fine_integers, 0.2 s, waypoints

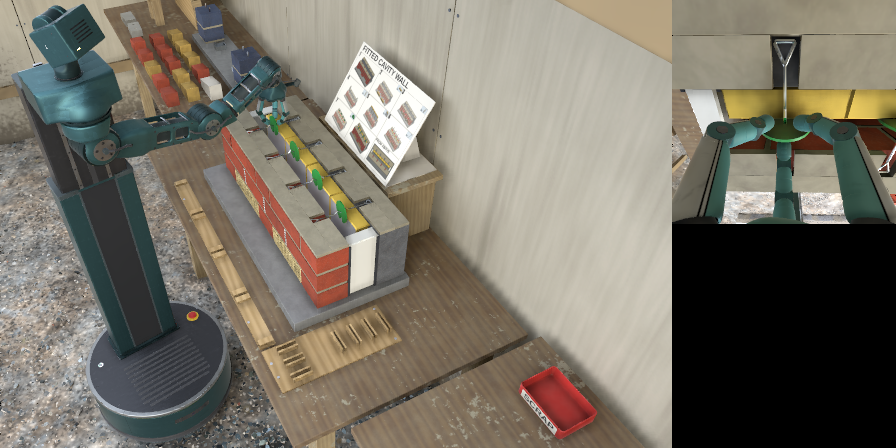R -43 623 1043, -2 -1 -100, 77 -64 -1, 28, tips 0 -22 152, 19 11 152, -20 11 153. Base. Camera 1524 -312 2245, -58 45 -68, 61 79 0
-4274,62289,104323,28450,13268,-327,2808,0,-2249,15241,1897,1095,15226,-1959,1131,15282,0,0,0

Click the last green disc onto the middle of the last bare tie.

-4086,61473,108016,28461,13268,-323,5335,0,-3689,15250,3176,1812,15235,-3198,1854,15232,6,0,0
